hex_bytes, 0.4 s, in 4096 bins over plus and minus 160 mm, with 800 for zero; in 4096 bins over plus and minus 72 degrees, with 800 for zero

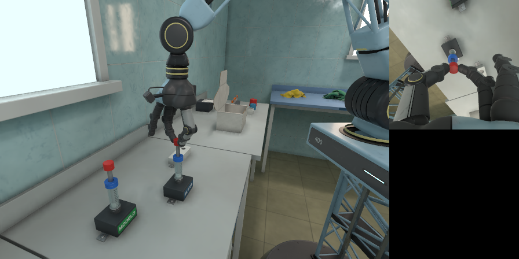R -49 244 563, -2 100 2, -67 -3 75, 16, tips 0 -22 174, 30 95 176, 0 17 177, -30 95 176. Camera 440, 1 36 93, 100 -1 0

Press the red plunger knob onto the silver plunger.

802800818800800800FE880072289D800800800800923937800800800
